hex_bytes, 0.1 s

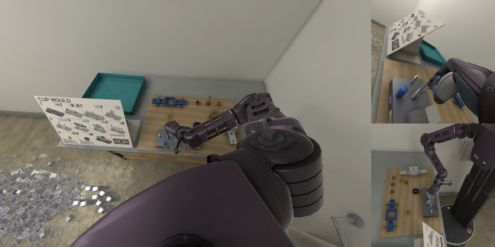R -96 599 265, -30 94 16, -68 -33 66, 0, tips 17 36 68, 15 37 103, 5 37 62, -8 33 56, -18 32 50. Base. Head -28 62. Camera 722, 0 88 47, 100 0 0

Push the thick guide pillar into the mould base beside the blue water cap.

7FA80A803800800800FFF800800800800800800800800800800800800800800800800800800800800
